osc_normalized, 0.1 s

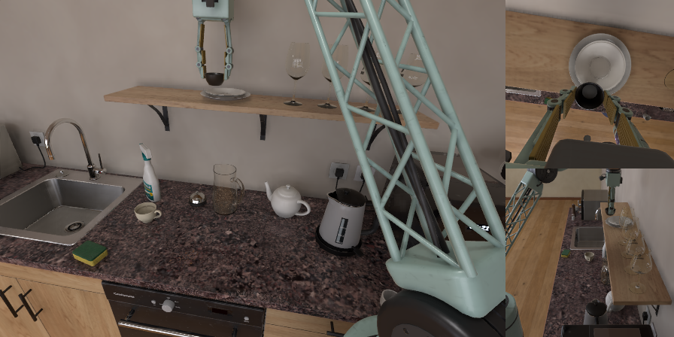R 540 -708 605, 0 1 -100, -100 0 0, 71. Base. Camera 272 209 714, 11 -88 -46, -99 -15 5

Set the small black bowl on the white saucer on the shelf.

[-0.036, -0.118, -0.038, 0.000, 0.000, 0.000, 0.34, 0.000, 0.000, 0.000]
